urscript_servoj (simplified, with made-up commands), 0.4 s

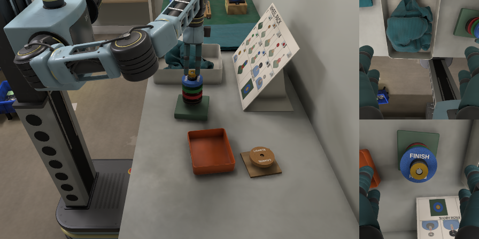R joints 102 18 -87 84 -77 97 159, 472 -18 222, -4 4 -100, 3 100 4, 112, tips 19 -66 131, 19 66 131, -19 66 131, -19 -66 131. L joints 147 33 -127 75 -47 103 -59, 479 233 397, 0 0 -100, 0 -100 0, 112, tips 19 66 131, 19 -66 131, -19 -66 131, -19 66 131. Torso joints 651. Base. Camera 456 -877 716, -3 75 -66, 100 1 -3
right: servoj([1.7722, 0.3130, -1.5104, 1.4603, -1.3410, 1.6856, 2.7769])
right: rq_move(0)
right: set_thumb([0.019, -0.066, 0.131])
right: set_index([0.019, 0.066, 0.131])
right: set_middle([-0.019, 0.066, 0.131])
right: set_ring([-0.019, -0.066, 0.131])
left: servoj([2.5709, 0.5779, -2.2173, 1.3163, -0.8139, 1.7899, -1.0213])
left: rq_move(0)
left: set_thumb([0.019, 0.066, 0.131])
left: set_index([0.019, -0.066, 0.131])
left: set_middle([-0.019, -0.066, 0.131])
left: set_ring([-0.019, 0.066, 0.131])
set_torso([0.651])
set_base([0.000, 0.000, 0.0000])

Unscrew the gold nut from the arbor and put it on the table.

right: servoj([1.7931, 0.2830, -1.5339, 1.4609, -1.3702, 1.6908, 2.8101])
left: servoj([2.5707, 0.5789, -2.2173, 1.3169, -0.8138, 1.7891, -1.0214])
set_base([0.000, 0.000, -0.0004])
